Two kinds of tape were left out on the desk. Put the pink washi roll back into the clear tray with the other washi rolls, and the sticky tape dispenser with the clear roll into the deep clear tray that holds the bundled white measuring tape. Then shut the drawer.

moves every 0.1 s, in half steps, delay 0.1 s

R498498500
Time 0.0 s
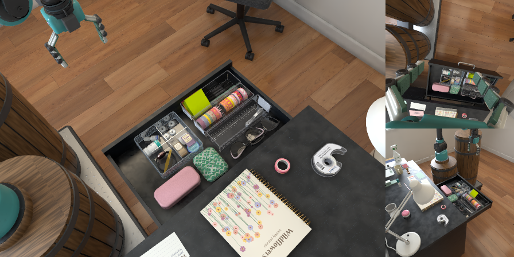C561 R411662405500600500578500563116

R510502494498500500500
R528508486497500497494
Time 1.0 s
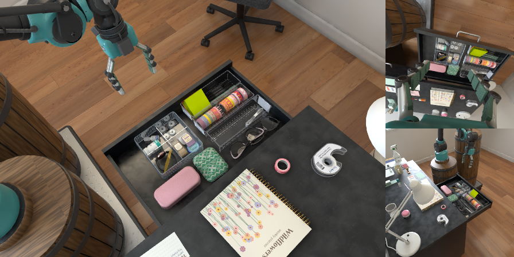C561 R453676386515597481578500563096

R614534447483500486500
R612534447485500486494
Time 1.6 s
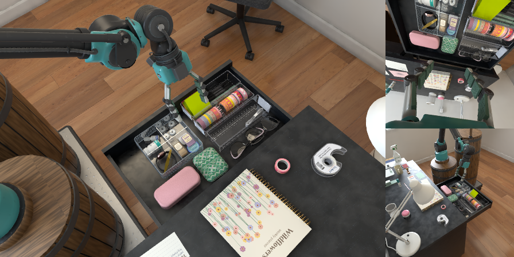C561 R489688369528590465578500563081

R614534447483500486500
R612534447485498486495
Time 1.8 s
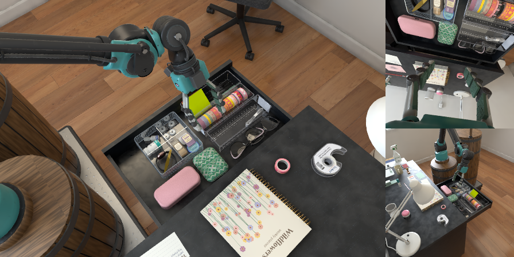C561 R501692363532586460578501563076

R612534447485498486500
R614534447483500486495
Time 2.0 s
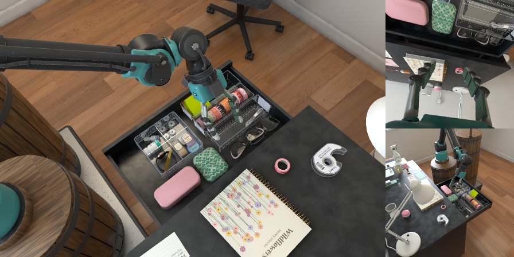C561 R510695359535583457578500563071

R611534449483500486500
R607532450485500486500
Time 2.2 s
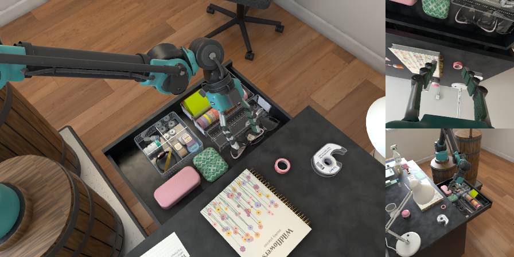C561 R526700352539578450578501563066

R590526458489500487500
R567518469490498489500
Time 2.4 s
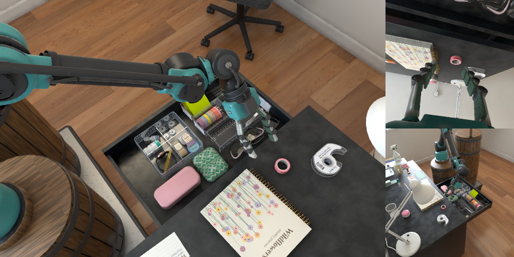C561 R534703348541574448578501563066

R540510481
R519502490497500497497
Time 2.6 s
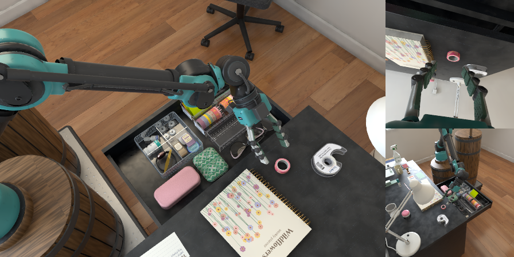C561 R540705345544572446578500563066

R507498498499500498500
hold
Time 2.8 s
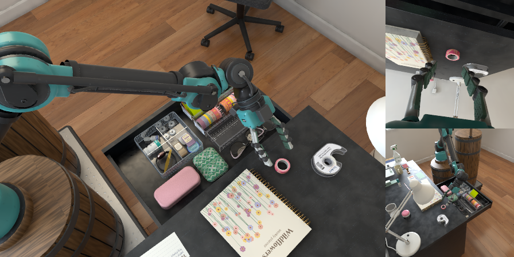C561 R542705344544571445578500563066

hold
R498496501500500500497
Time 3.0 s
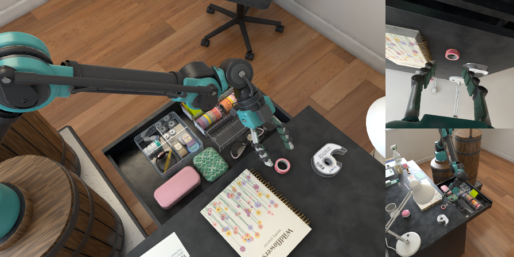C561 R542705344545571445578500563063

hold
hold
hold
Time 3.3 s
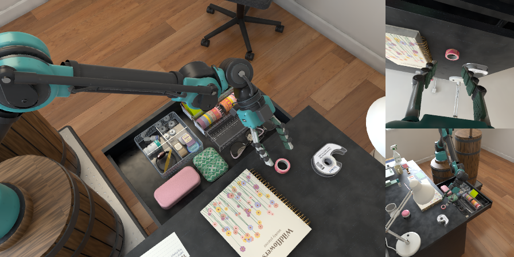C561 R542705344545571445578500563063

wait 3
R498494500
R496494499
hold
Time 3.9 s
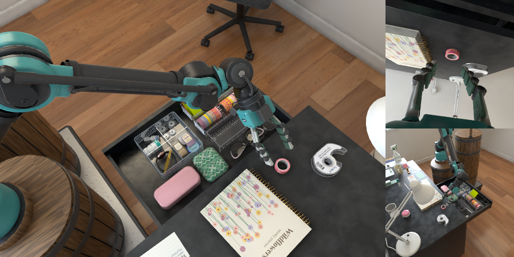C561 R542705344545571445578500563063

hold
R500498500
R503510497
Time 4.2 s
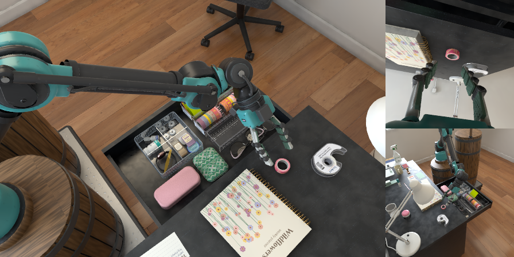C561 R542705344545571445578500563063

R508526492
R511536488
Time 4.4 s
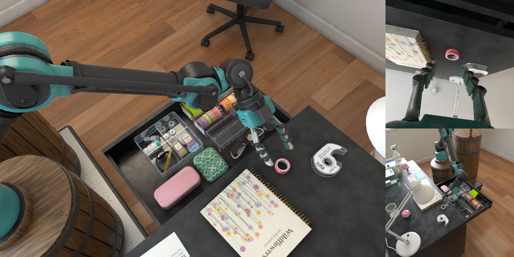C561 R542707344545571445578500563063

R513538489
R511530488
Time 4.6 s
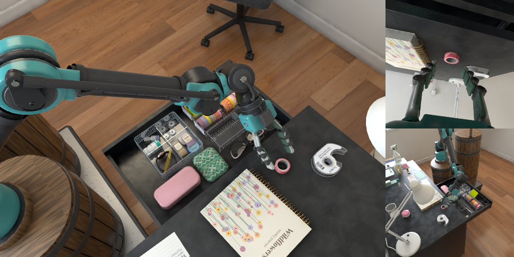C561 R544710343545571445578500563063

R507520489
R501510494
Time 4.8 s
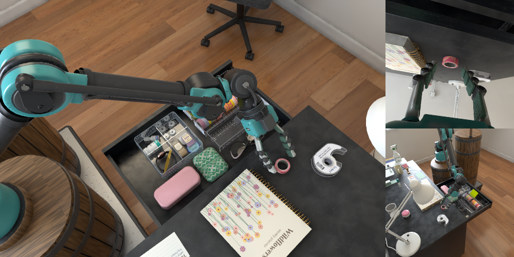C561 R545715342545571445578500563063

hold
R498496500
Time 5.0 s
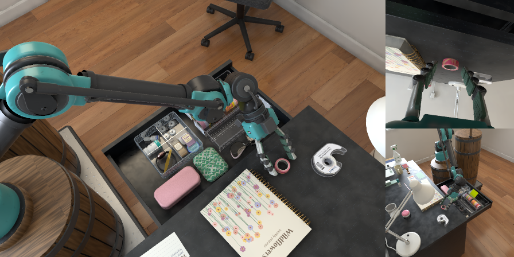C561 R546716341545571445578500563063

R498494500500500500473
R498496500
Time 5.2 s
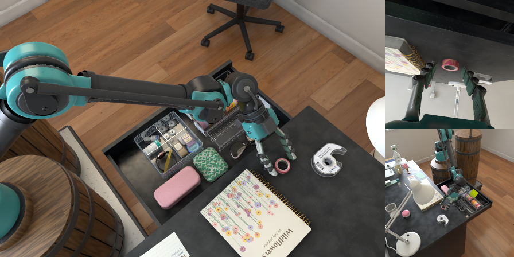C561 R546716341545571445578500563063

hold
hold
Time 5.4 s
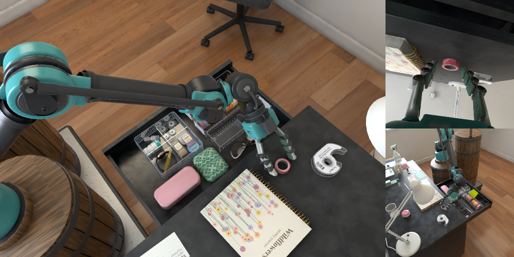C561 R546716341544571445578500563063

hold
hold
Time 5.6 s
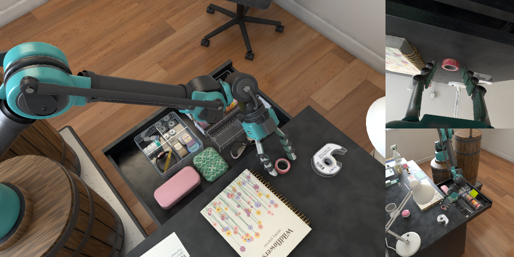C561 R546716341544571445578500563060

hold
hold
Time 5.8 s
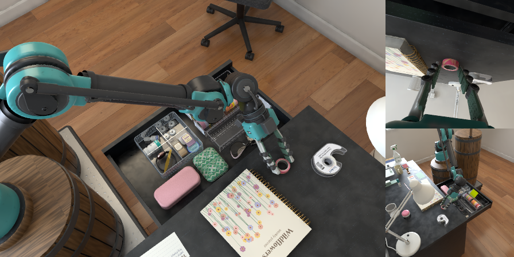C561 R546716341544571445578500563041

hold
R498498500500500500494
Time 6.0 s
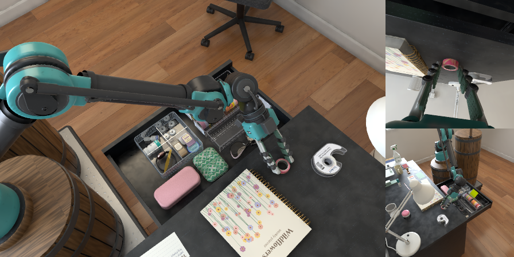C561 R546716341544571445578500563040

hold
hold
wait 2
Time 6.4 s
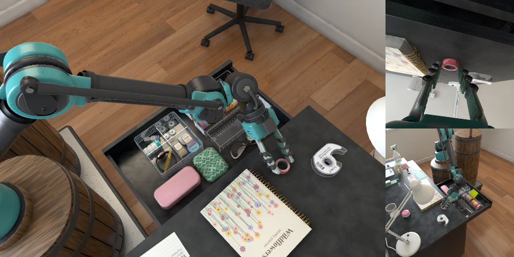C561 R546716341545571445578500563040

hold
R495478505497496503500
R489454510494488509500
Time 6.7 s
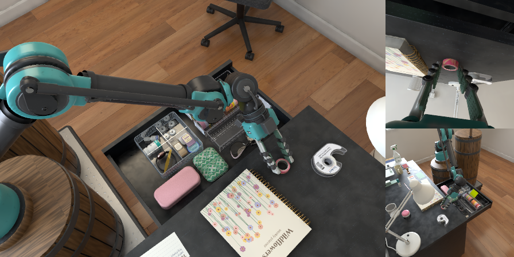C561 R546716341544571445577501563040

R482426522486476517500
R478414532477464527500
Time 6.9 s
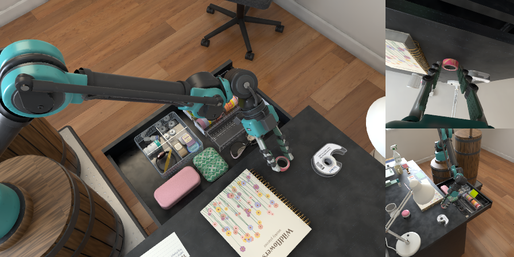C561 R545712342544571445575504566040

R473438545471454536500
R473472551468448539500
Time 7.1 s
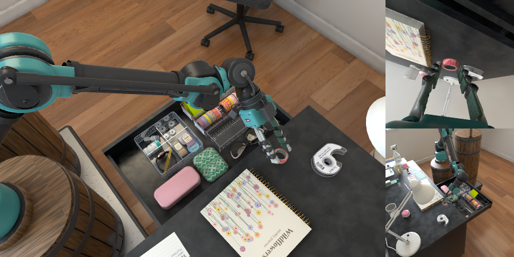C561 R543703346544571445565517574040

R474496555465446541500
R474504557465446541500
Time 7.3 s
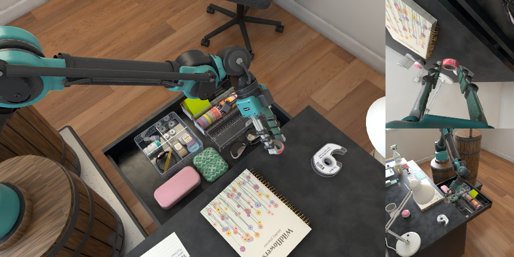C561 R539700352544571445540539583040

R474506555465446543500
R474506555465446543500
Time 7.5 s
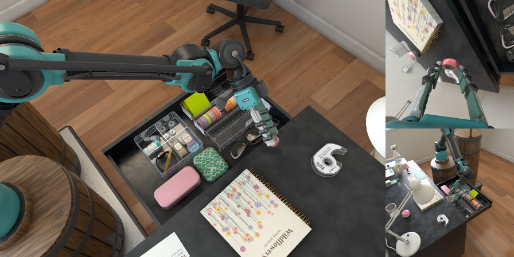C561 R536701359545571445516554582040

R474506555467446543500
R474506555467446543500
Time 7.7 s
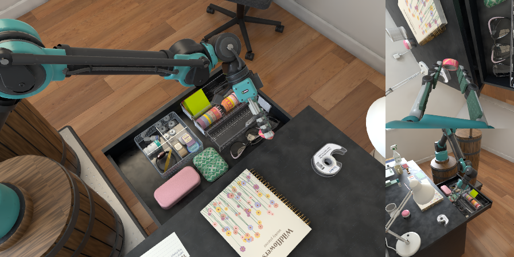C561 R534702365544570445490565575040

R474506555467444543500
R474506555467444541500
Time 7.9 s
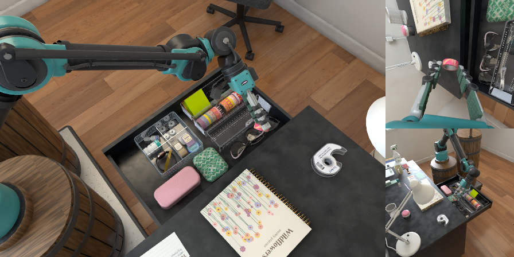C561 R532702369544571445471569566040

R474506555467446541500
R474506555465446543500
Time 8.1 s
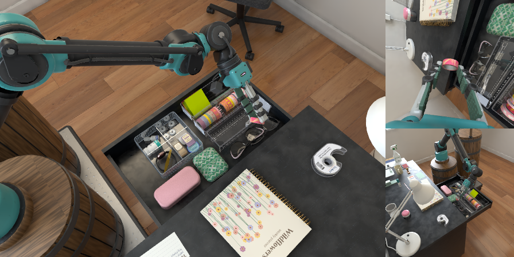C561 R529704377545571445443570544040

R474506555465446543500
R474506555467446543500
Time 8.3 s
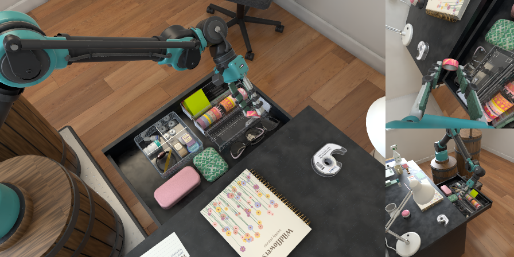C561 R527704381544571445430566527040

R474506555467446543500
R472508555467444541500
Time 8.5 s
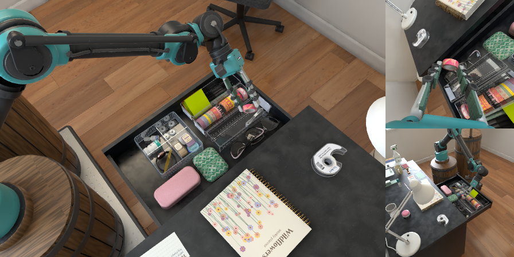C561 R523706389544571445414552498040

R472518557467444541500
R470534555467446541500
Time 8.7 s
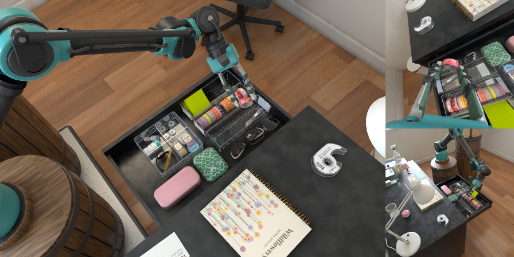C561 R521707395545571445411536474040

R469562552471454536500
R468582546474462531500
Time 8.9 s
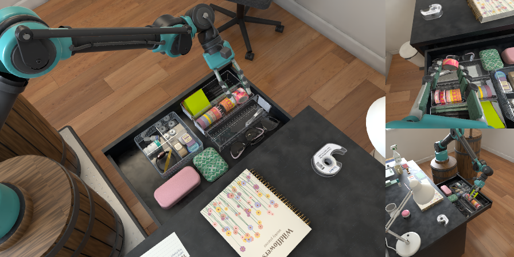C561 R517712401545571445413518454040

R474572533483474520500
R483548519491484512500
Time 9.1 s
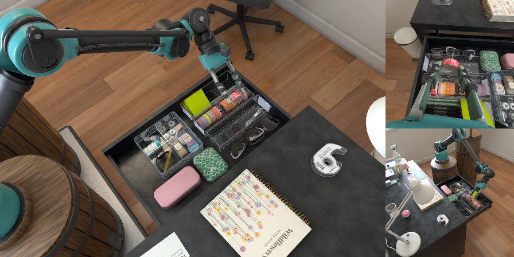C561 R514722405545570444419505442040

R490524508496492507500
R495510505
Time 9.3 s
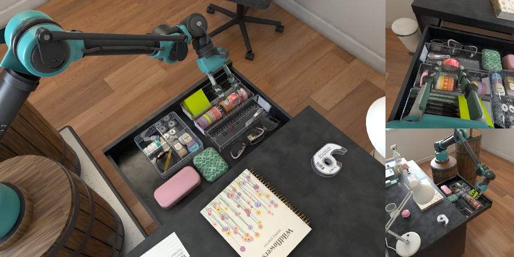C561 R513726407545570445422501438040

hold
hold
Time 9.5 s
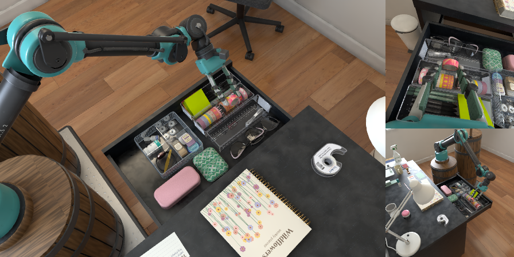C561 R513727407545570444422500437040

hold
hold
hold
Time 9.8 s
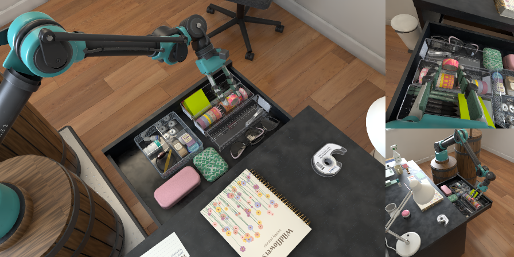C561 R513727407544570445422500438040

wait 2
R498512500499498498500
R498528500497498497500
R498532500495498497500
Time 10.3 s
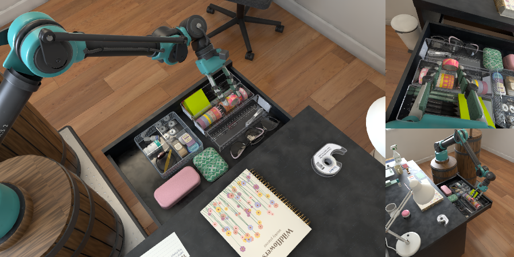C561 R513728407545570445422500437040

R498528500
R498524500
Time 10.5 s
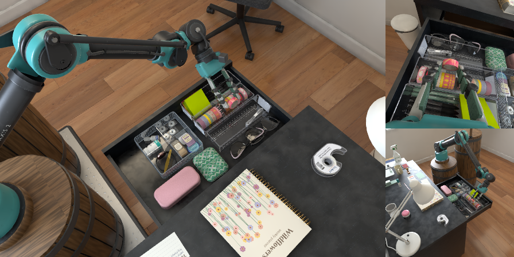C561 R513733407547568443423500436040

R498520500500500500510
R498512500500500500506
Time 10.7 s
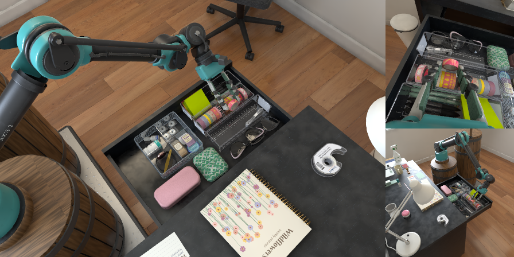C561 R513735407547568443423500436040

hold
hold
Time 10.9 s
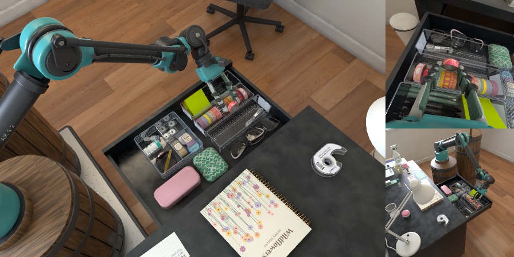C561 R513737407547568443423500436040

hold
hold
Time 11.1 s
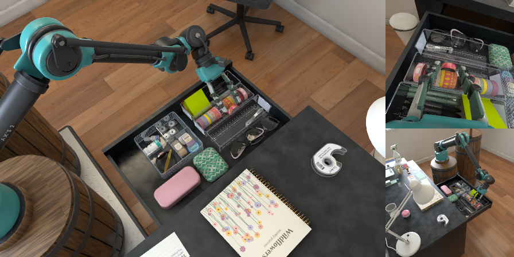C561 R513737407547568443423500436046

hold
hold
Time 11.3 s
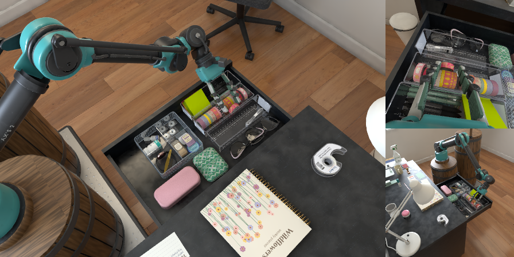C561 R513737407547568443423500436046

hold
hold
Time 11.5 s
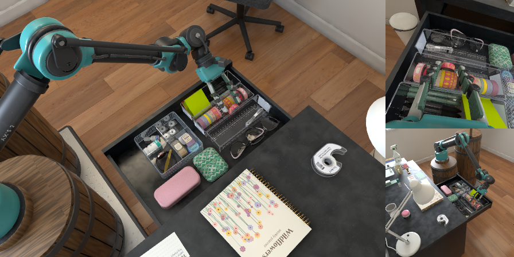C561 R513737407547568443423500436046

hold
hold
